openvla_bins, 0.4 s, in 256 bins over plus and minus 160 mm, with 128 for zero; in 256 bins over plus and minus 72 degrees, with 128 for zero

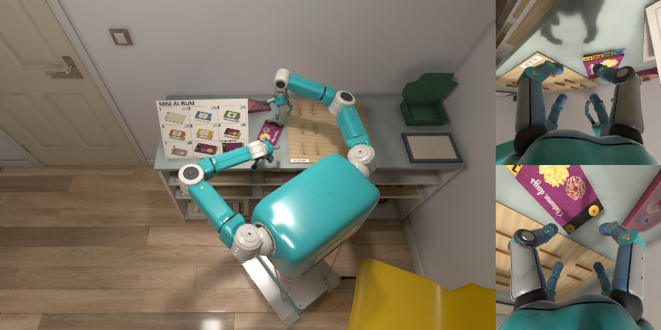R 159 -278 1569, 2 51 86, 26 -84 49, 79, tips 0 -46 123, 46 0 123, 0 47 123, -47 0 123. L 104 -73 1466, 34 -6 94, -91 24 34, 60, tips 0 36 123, 37 0 123, 0 -36 123, -37 0 123. Base. Camera 1327, -1 -51 -86

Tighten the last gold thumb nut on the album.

done
